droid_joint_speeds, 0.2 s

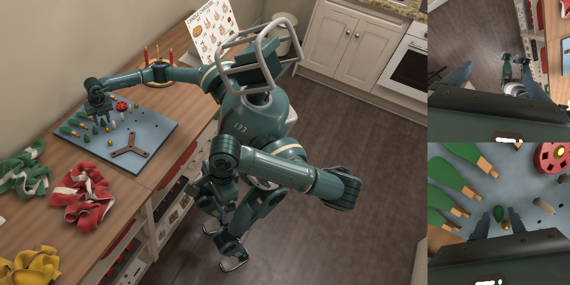R joints 52 53 -42 72 -116 98 98, 512 -445 55, 0 0 -100, -100 0 0, 40. L joints -5 133 38 98 -41 106 -147, 333 303 449, 0 0 -100, 0 -100 0, 110. Torso joints 426. Base. Camera 581 668 1232, -32 -54 -78, -90 43 8

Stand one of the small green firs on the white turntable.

[0.01, -0.01, 0.00, -0.03, -0.01, 0.00, 0.02, 1.00, 0.00, 0.00, 0.00, 0.00, 0.00, 0.00, 0.00, 0.00, 0.000, 0.000, 0.000, 0.00]
